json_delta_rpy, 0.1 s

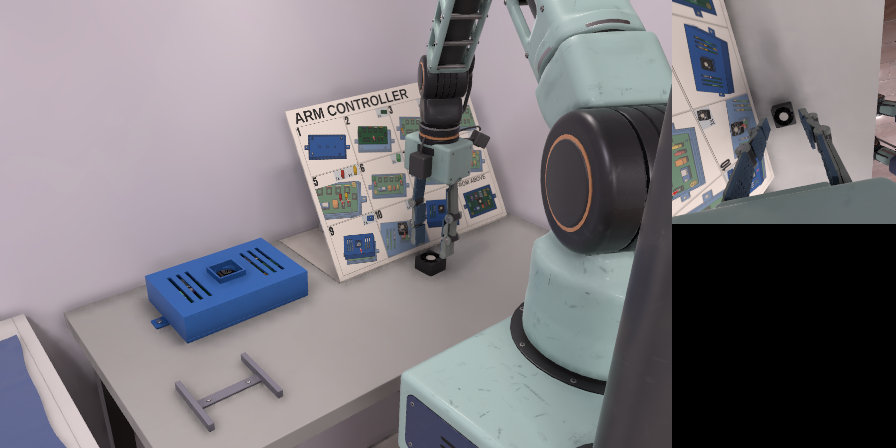R 510 -277 60, 1 0 -100, -100 -8 -1, 53. Base. Camera -210 448 598, 72 -52 -45, -59 -81 -1

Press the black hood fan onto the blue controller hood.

{}
